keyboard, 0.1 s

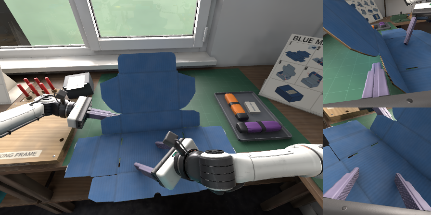R -42 449 240, -57 67 47, 64 0 77, 91. L -177 434 398, 95 32 6, 6 0 -100, 0. Base. Head -5 43. Camera 1229, 0 69 73, 100 0 0

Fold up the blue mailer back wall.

L> a16 f3 s2 j5
